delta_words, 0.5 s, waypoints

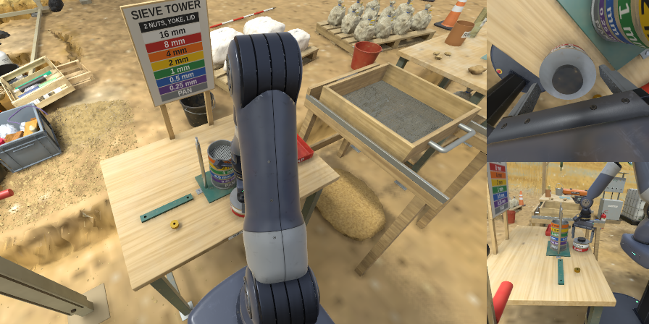R 5 703 459, 1 100 -1, -1 1 100, 110. Base. Camera 779, 0 76 65, 100 0 0

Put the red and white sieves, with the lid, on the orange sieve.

R down 52
